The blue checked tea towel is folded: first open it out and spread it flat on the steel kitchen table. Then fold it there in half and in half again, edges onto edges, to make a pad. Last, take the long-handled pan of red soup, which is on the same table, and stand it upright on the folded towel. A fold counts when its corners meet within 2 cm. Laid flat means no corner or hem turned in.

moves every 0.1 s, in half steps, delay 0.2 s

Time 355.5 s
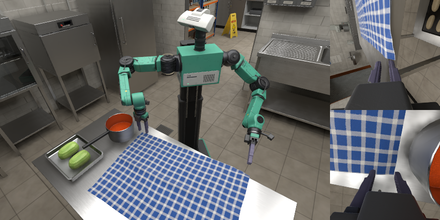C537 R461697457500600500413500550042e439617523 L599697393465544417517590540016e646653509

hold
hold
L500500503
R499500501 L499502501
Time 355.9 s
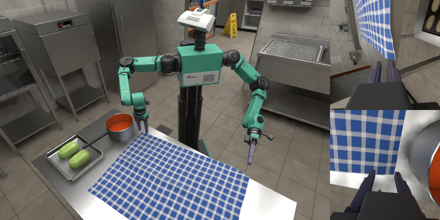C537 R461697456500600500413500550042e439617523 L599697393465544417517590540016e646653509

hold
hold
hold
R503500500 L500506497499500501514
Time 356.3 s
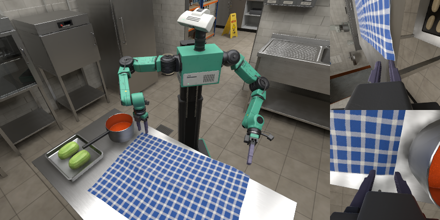C537 R460697456500600500413500550042e439617523 L598697393465544417517590540016e645654509

R506504497500498500496 L496516493496500502540
R507510493 L488530483494502500540
R507514490500498500500 L484540477493504502512
R504518493500498500500 L481542471
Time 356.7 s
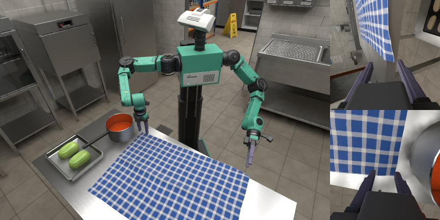C537 R461698456500600500413500549038e439617522 L597700391465542416516591539061e643656509

R503520497 L480540468
R501520501 L486528476
R500520503 L494520489
R500514503 L499512499
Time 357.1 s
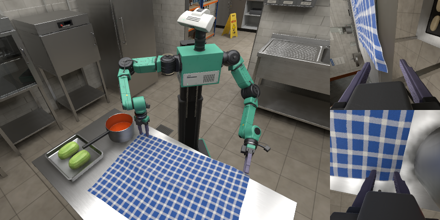C537 R462702454500600500412500548038e439617518 L593708385463540416516592536064e632663504

R501508501 L501508501
L503504503497500503500
R501504501500500500490 L503500503494500503500
L502500504492500503500
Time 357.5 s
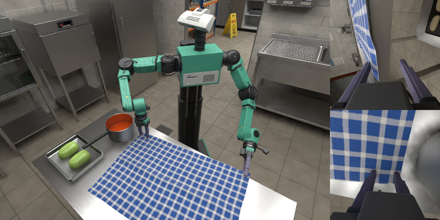C537 R462705454500600500412500548038e439617517 L593712384463539416516592536064e628665502

R501504501500500500490 L502500504487500505500
R500504503500500500490 L502500504487498505500
R500504503500500500490 L503498503490498505500
R500504503500500500490 L503486500492500503500
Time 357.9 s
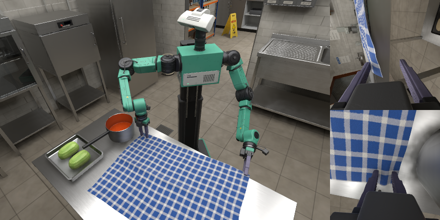C537 R462705454500600500412500548026e439618516 L593712384462532413513595529064e624668504

R500504503500500500491 L501472496493500502474
R500504503500500500492 L500472500496500502500
L502478507499500501474
R502504504501500499495 L503484508
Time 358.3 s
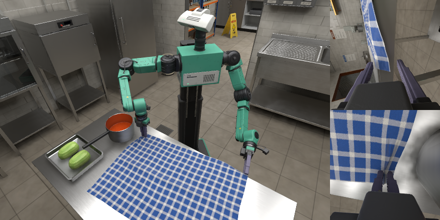C537 R462705454500600500412500548009e439618517 L593709384461526412511596524052e622670506

L502488504500500500488
R500504503 L500490503
L502492504500500500493
L503492506500500500486
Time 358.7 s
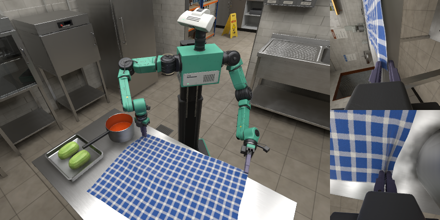C537 R462705454500600500412500548003e439618517 L594706385461526411510597524014e624669507

L503490506
hold
hold
hold
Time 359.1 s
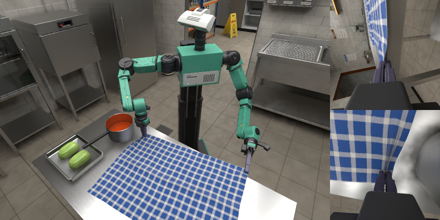C537 R462705454500600500412500548003e439618517 L594704386461526411510597524002e626669508

hold
hold
L500498500
hold
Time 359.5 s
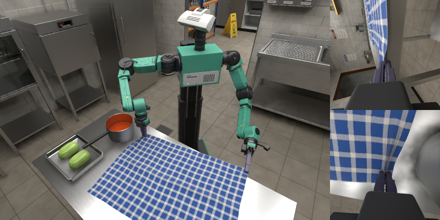C537 R462705454500600500412500548003e439618517 L594704386461526412510597524002e626669509

L500500500
L500500500
hold
R500502503 L500496500
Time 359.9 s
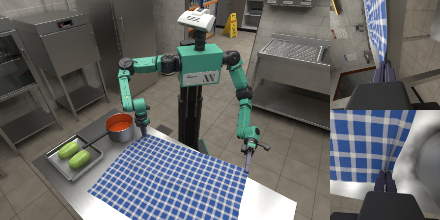C537 R462705454500600500412500548003e439618517 L594704385461526412510597524002e626669508

R499496499499500499500 L498490496
R498486493497502497500 L495482490501498499500
R497468483494504495500 L494466480504496498500
R495450476491506492500e502506515 L492452471507494498500
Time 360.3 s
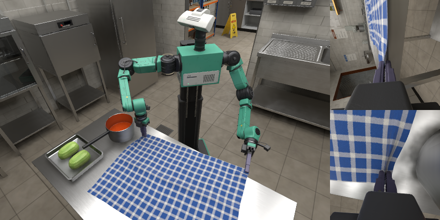C537 R462704453501600499412501548003e439618517 L594703384461526412510597524002e626669508

R492436471488508489500 L489438462508492500500
R492428465487508488500 L487430458510492498500
R492424468485510486500 L487424461508492497500
R493418472481510482500 L492420465504492498500
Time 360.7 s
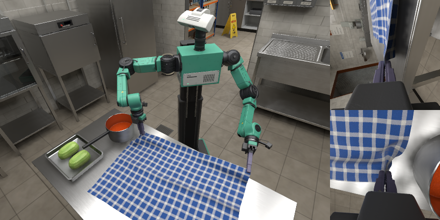C537 R460695448506600493415509552003e439618520 L591694378465530411510595528002e629663502

R495410479475510474500 L490410472493492502500
R495402485469508469500e509522549 L489398479485494505500
R497398492466508466500 L490392485478494506500
R500396494466508463500 L492392488476494505500
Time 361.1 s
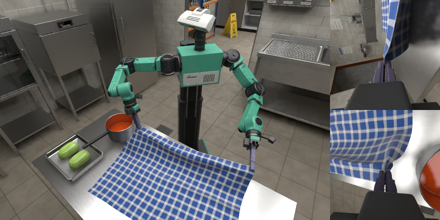C537 R458677441519596479421528555003e439619527 L589677370471532410509595531002e633653493

R501394496466508463500 L495394490476492505500
R501390499463508463500e515532533 L498392490476492508500
R503390503463508463500e517538529 L500392497476494508500
R506388508466506463500e515532522 L503390503476494505500
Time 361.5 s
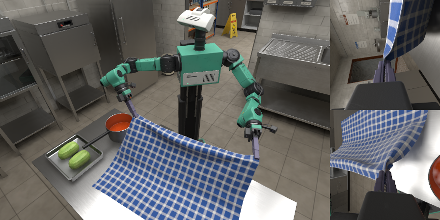C537 R457652440542577452438563547003e442624537 L586651366475514404503599514002e630653491

R512384517475504466500e509520511 L505384510476496505500
R516380523480500468500e501510499 L509380514475498504500
R521380530485498469500e498506493 L513380518475500501500
R524380533485496469500e498504493 L516380523476500502500
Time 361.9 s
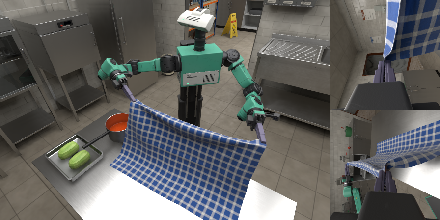C537 R459628442556551435459585532003e445630542 L586627367478496402499600497002e628653489

R524380536485496469500e497502489 L518382528476498502500
R524386542486496471500 L520386532476498502500
R530402550488498472500 L524400542477498501500
R536422558491498478500 L532422551480498501500
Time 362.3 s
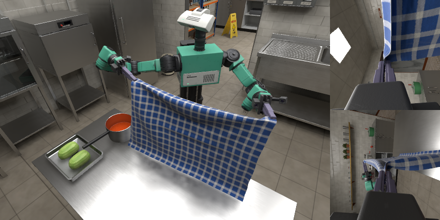C537 R463602449567530432479595522003e445631540 L590602371479479404498598479002e630649487

R540450562492498488500 L538452559485498502500
R542476564 L540478562489496500500
R540494562 L540492562492496500500
R535504557 L535502554494496500500
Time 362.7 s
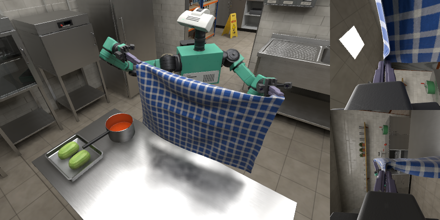C537 R470588461570517431491598516003e447633543 L596588382481468407498594467002e635648490

R512518519 L511518518501498499500
R485532478501498501500 L486534476508502500500
R467540450 L468542449513504501500
R462540441503502503500 L462542441513504501500
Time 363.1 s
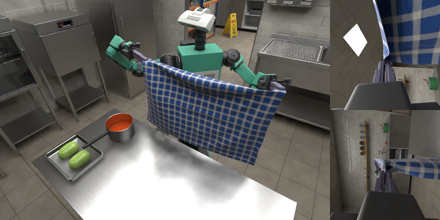C537 R475590468571517431491598515003e451638548 L601590390482466408499594466002e640651498

R462542441506504505500 L462542441513504501500
R464544445509506508500 L464544445513504501500
R465548446512508511500 L466546449514502499500
R465550443512508511500 L467550447514500499500
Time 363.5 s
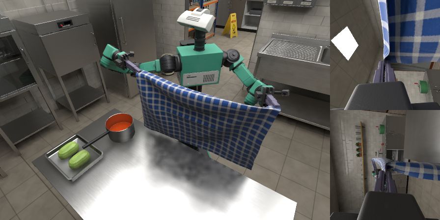C537 R468598456570520432489598518003e449636545 L594598377480474406498597474002e634650491

R462552441509508514500 L467552445514500499500
R461552436506510520500 L467554445515498498500
R461554436506512522500 L467554447515496498500
R461552439506512522500e486486465 L468552449515496498500
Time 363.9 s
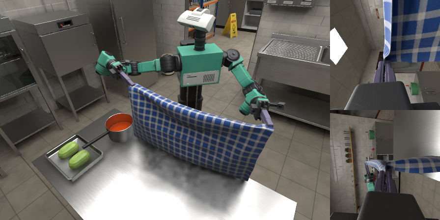C537 R459611442564533431481594527003e445632540 L585610364479485403498599486002e625649484

R462550441505510521500e487486464 L468552449515498498500
R461552439504510523500 L470554447515498498500
R461554439504512523500 L470554447515496498500
R464552442505510521500 L471554452517496499500
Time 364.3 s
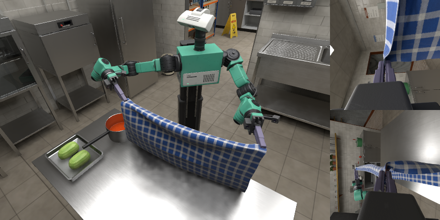C537 R451622429554544429470590532003e442628533 L578621353480495402500600495002e614646477

R471554454509508519500 L481556471514498499500
R481558471511504518500 L493560490513498498500
R490552485510502515500 L503556503511498500500
R497542492509500514500 L507546510508500500500
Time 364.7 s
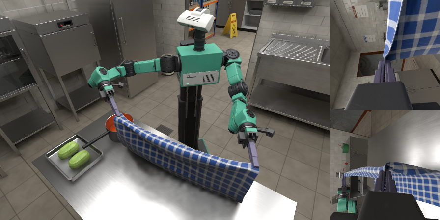C537 R443634417542555428459582539003e440624525 L571633342482506402501600506002e599639472

R498530496507500510500 L506530508506500500500
R499516499506500505500 L504518507
R499506501 L502508504503500500500
hold
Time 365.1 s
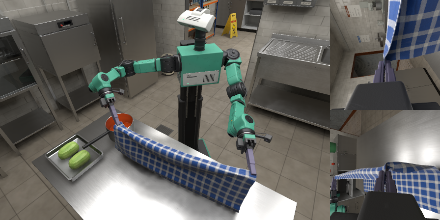C537 R441644414537564432452575545003e439622522 L572644343483513402502599512002e597640473

L503496506
hold
hold
hold
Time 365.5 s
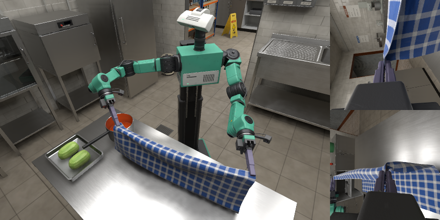C537 R440645413536565433451574546003e439621522 L571645343483514402502599514002e597641473

hold
L503496506
L504496507
hold
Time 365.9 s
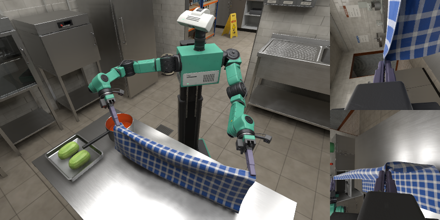C537 R441645413536565433451574546003e439621522 L572645343483514402502599514002e597641473

R503498503 L503496506
hold
hold
hold
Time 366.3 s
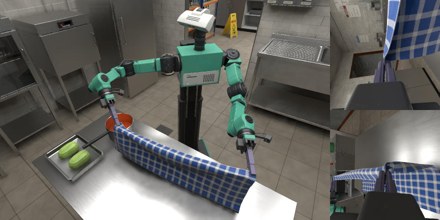C537 R441645413536565433451574546003e439621522 L572645343483514402502599514002e598641473

hold
hold
hold
hold
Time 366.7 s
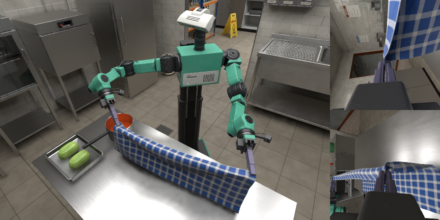C537 R441646413536565433451574546003e439621522 L572645343483514402502599514002e598641473

hold
R499508499504498504500 L502508507
R494522492509496508500 L502522510503500500500
R488540481517490514500 L502538513507500498500
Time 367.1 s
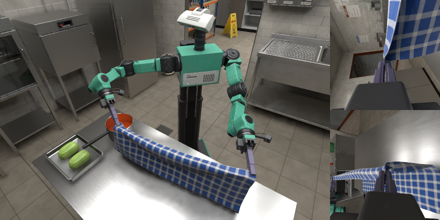C537 R440646413536565433451574546003e439621522 L572645343483514402502599514002e598641473

R483552474523486519500 L502554513510500498500
R485562481528486523500 L501564514511500500500
R491566495529486524500 L502566518511500500500
R503564517529486524500 L506564522511500497500
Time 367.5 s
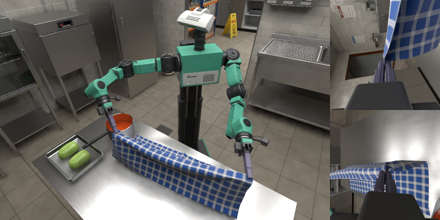C537 R437656409534578447439561551003e439618511 L572655345483519403503598519002e598644474

R516560539528486523500 L509560525511500497500
R525558556525488520500 L515556533510504498500
R531558561522490518500 L521556542510508498500
R533558564519490515500 L527556547511510497500
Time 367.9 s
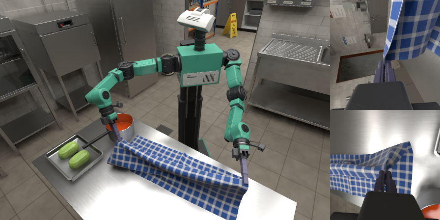C537 R438670413524592468425538554003e440616503 L573669349483527405505596527002e600648477

R536556567517490514500 L527556550513510498500
R536556567516492512500 L527558553513510498500
R535556565517494514500e499510516 L528558556511512497500
R535556565517492514500e502512513 L529556554510512498500
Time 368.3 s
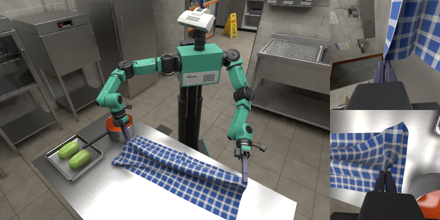C537 R445682424515597481419524553003e439617508 L577680358478534408508594533002e613654483

R536554564516492512500 L527552550510512498500
R530544555513494509500 L524544544510510498500
R523536546510496510500 L521536539506508500500
R518528536507498507500 L518528533503506500500
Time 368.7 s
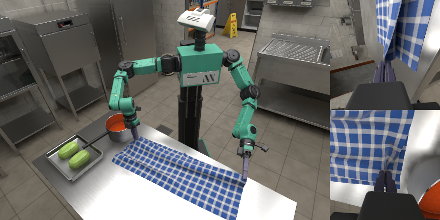C537 R452694438506600493414509551003e439619512 L583692369472541413513591539002e625656489

R515522531504498504500 L515522531501506499500
R511514524503498503500 L514516524
R509510517503500503500 L509510517500502500500
R505504510
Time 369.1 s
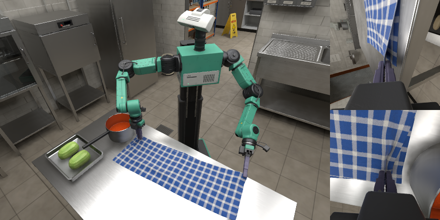C537 R457702447501600499413501549003e439619514 L588700376467544416516590541002e631657494

L503500503
R501498501
hold
hold
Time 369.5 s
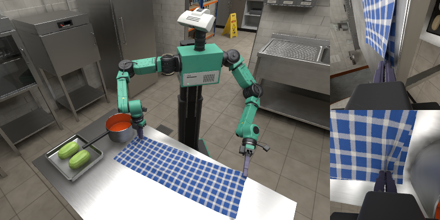C537 R457703448500600500413500549003e439619514 L588701378467544416516590541002e632657496

hold
hold
hold
hold
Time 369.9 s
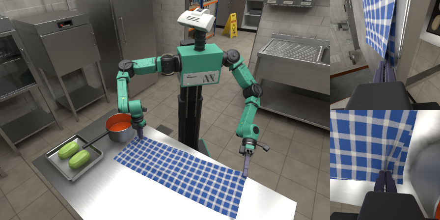C537 R457703448500600500413500549003e439619514 L588701378467544416516590541002e632657496

R503504503 L496500499
R502512504500500500511 L493500496
R497510503
R495502506500500500517 L499496501500500500514
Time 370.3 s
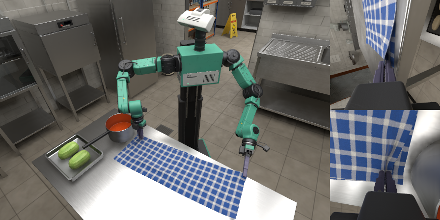C537 R457704448500600500413500549003e439619514 L588701377467544416516590541002e631658495

R493500507 L501494501
R490500507499500501506 L501492501
R490500507 L502490504
R493500507500500500506 L502490507
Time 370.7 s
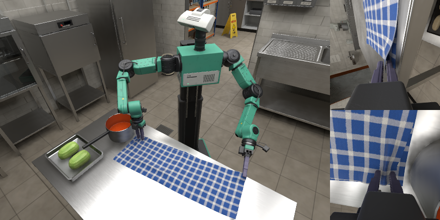C537 R456704449500600500413500549025e439619514 L587700377467544416516590541016e631658495

R495500506 L503494511
R495500506 L506496517
R495500506 L511496526
L513496534
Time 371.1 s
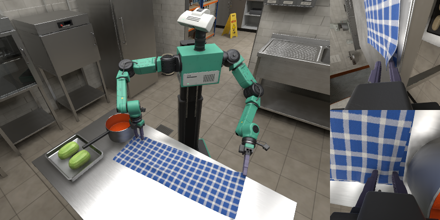C537 R455704449500600500413500549031e439619516 L588699378467544416516590541016e632657496

R499490504 L515494536
R500476503 L513492536
R501462501 L511488529
R503458503 L508490521
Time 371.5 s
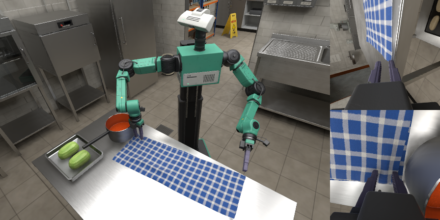C537 R454704450500600500413500549031e439619516 L590699384467544416516590541016e637657501

R501472501 L505494513
hold
hold
hold
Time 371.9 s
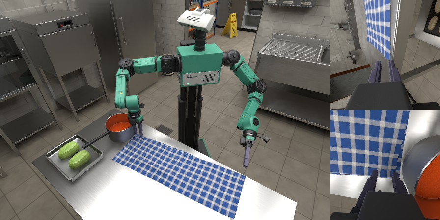C537 R454697450500600500413500549031e439619519 L592697389467544416516590541016e641656505

hold
hold
R511486488499500501504 L486486506504494504509
R517476475 L475478509510488507500
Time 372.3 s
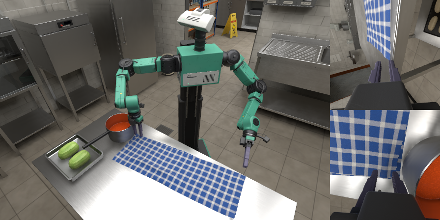C537 R454697450500600500413500549031e439619518 L592697388467544417516590541016e641656505

R513482480499500501500 L479484508509490505500e509478481
L493494504e518464478
Le519460479
Le515460478
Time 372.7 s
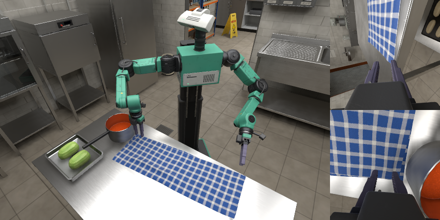C537 R456694446499600499413500549031e439619515 L588694390471547417510588546025e641654503

Le513460477
Le510462477
R504494496500500500507 L494496503503498503517e506458473
R524480462496498502500 L459478511513486509500e494452459
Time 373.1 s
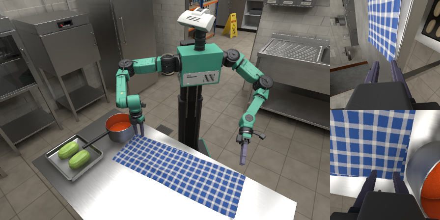C537 R456694446499600499413500549035e439619515 L588694390471547417510588546025e645646498

R544468426493498504500 L423464521526470519500e477450443
R552474409492500503500 L408478532538460524500
R555488406490500505500 L404494536545456525500
R557496403489500506500 L395500539546454527500
